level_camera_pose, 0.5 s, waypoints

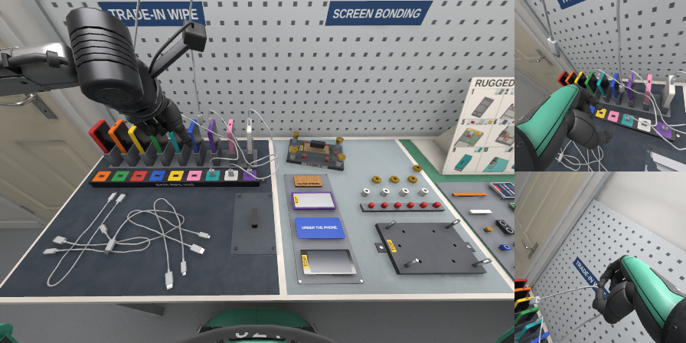R -140 -18 414, -38 82 43, -53 -58 62, 0, tips 18 38 106, 19 52 108, 6 45 64, -10 42 58, -22 41 52. L -160 247 326, 21 96 18, 65 0 -76, 26, tips 15 -18 124, 15 -75 125, 6 -43 74, -10 -40 66, -21 -39 59. Base. Head 0 43. Camera 489, 0 74 67, 100 0 0
R465496354462582543447442562000t500500500i500500500m500500500r500500500l500500500 L460562331521596518565500424026t500500500i500500500m500500500r500500500l500500500 B500500500 E500500

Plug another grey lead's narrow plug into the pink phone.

R464496353462582543447443562000t500504498i500496498m500500501l501499501 L459562331522596518565500424026
